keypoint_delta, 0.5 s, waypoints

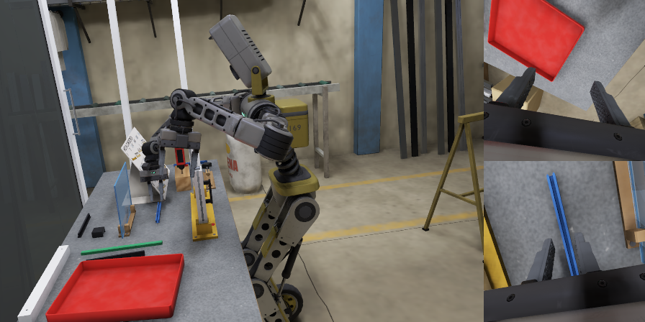R -406 633 1553, 4 94 -33, -99 1 -12, 29. L -218 373 1104, -19 97 -16, 93 23 27, 78. Base. Camera 1436, -2 31 95, 100 8 0

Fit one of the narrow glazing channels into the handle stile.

R501546494501500499501500497 L500500500 B500500500
